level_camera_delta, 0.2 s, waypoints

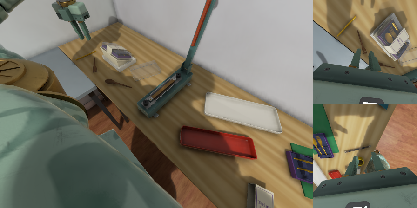R 430 246 -233, -1 100 0, -18 0 -98, 40. L -336 279 540, 0 100 -2, 98 0 -19, 24. Base. Camera 421, 0 86 52, 100 0 0

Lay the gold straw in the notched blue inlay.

R500500500 L467514513501519500500 B500500500
